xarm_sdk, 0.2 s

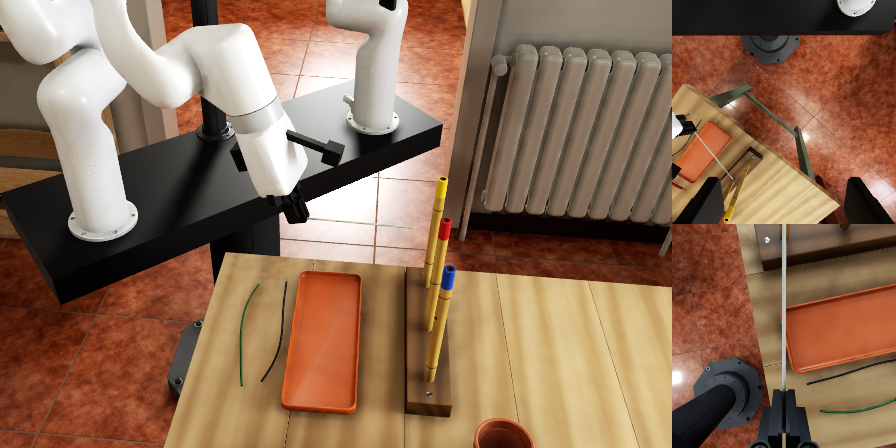R 429 -145 926, 28 20 -94, 60 -80 0, 2. L 376 108 1188, 0 0 -100, 0 100 0, 89. Camera 1095 -595 1545, -61 49 -63, 60 80 3
right.set_servo_cartesian([429.3, -145.0, 925.7, 179.8, -20.1, 36.8])
right.set_gripper_position(21)
left.set_servo_cartesian([376.5, 107.6, 1187.6, -180.0, 0.0, 180.0])
left.set_gripper_position(850)

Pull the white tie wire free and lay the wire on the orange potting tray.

right.set_servo_cartesian([448.2, -143.6, 916.8, 181.1, -18.8, 25.4])
right.set_gripper_position(0)
left.set_servo_cartesian([376.5, 107.7, 1187.6, -180.0, 0.0, 180.0])
